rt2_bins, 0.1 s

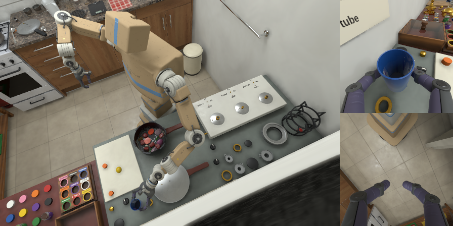R 338 -312 1015, 0 0 -100, 78 62 0, 25, tips 0 -21 146, 0 20 147. L 572 518 893, 86 9 -51, 10 -99 0, 49, tips 0 33 146, 0 -33 146. Base. Camera 369 702 1970, -26 -39 -88, -73 68 -8

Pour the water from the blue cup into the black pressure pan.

0 128 128 128 128 128 128 205 128 128 128 128 128 128 130 129 120 127 129 130 186 128 128 128 128 128 128 128 128 128
